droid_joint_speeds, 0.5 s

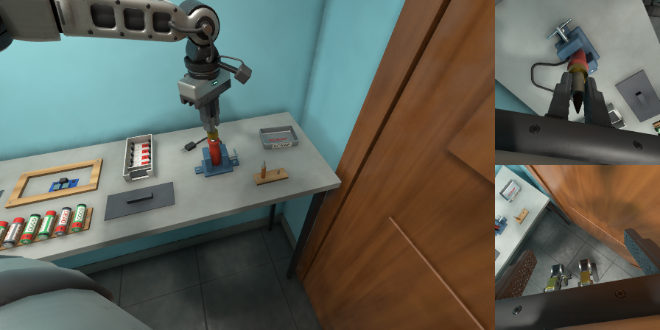R joints 11 140 56 103 -38 98 -129, 253 -190 554, 50 0 -87, 0 -100 0, 110. L joints 112 52 -121 90 -76 77 116, 484 305 151, 0 0 -100, -99 13 0, 16. Torso joints 420. Base. Head 25 46. Camera 113 34 474, 63 30 -72, 43 -90 0

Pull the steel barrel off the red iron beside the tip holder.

[0.00, 0.00, 0.00, 0.00, 0.00, 0.00, 0.00, 0.00, 0.04, 0.00, -0.01, 0.00, 0.02, 0.02, 0.56, 1.00, 0.000, 0.000, 0.000, 0.000, 0.00, 0.00]
